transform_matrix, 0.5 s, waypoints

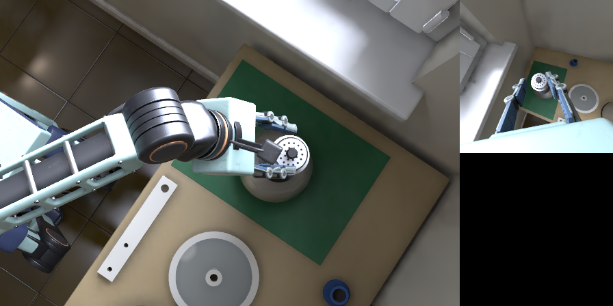R 514 370 447, 48 31 -82, 54 -84 0, 50. Base. Camera 485 252 1345, -4 7 -100, 82 57 1
matrix: 0.689 0.539 0.485 0.514 0.438 -0.842 0.314 0.370 0.578 -0.004 -0.816 0.447; gripper: 0.050
base: 0.000 0.000 0.000

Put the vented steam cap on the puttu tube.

matrix: 0.689 0.539 0.484 0.505 0.439 -0.843 0.311 0.364 0.576 -0.002 -0.818 0.480
